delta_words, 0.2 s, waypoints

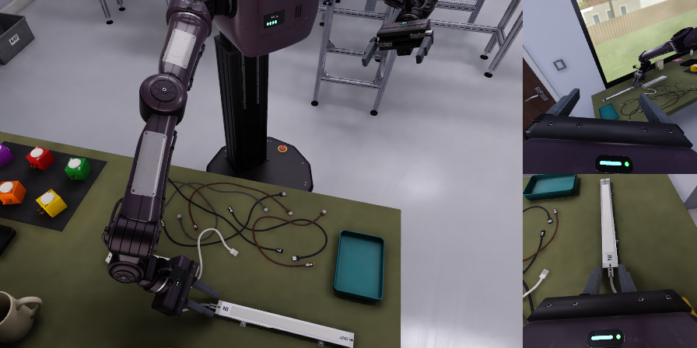R -109 801 262, 69 71 -15, -23 1 -97, 30. L 297 485 710, -47 7 -88, -79 40 46, 110. Camera 822, 0 79 61, 100 0 0

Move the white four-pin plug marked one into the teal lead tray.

R right 1 down 4 near 1 tipaway 0 L right 0 tipaway 0
